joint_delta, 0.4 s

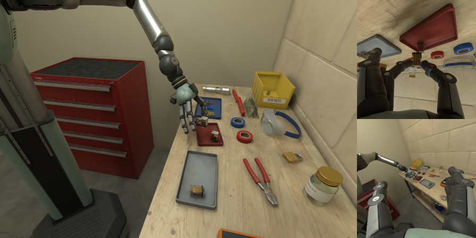R joints 62 37 -37 83 -69 45 147, 575 -50 456, -14 99 -7, 97 13 -19, 126, tips 0 -75 145, 23 74 147, 0 74 147, -23 74 147. L joints 87 114 -125 115 -12 -21 -2, 378 616 97, 61 23 -76, -29 96 6, 16, tips 0 18 145, 23 -79 145, 0 -15 146, -23 -79 144. Torso joints 894. Camera 800 240 463, -70 45 -55, 54 84 -1

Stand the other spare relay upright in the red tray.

R500500499499500501499500 L501506480462522549535485t500489496i500500500m500516494r500500500
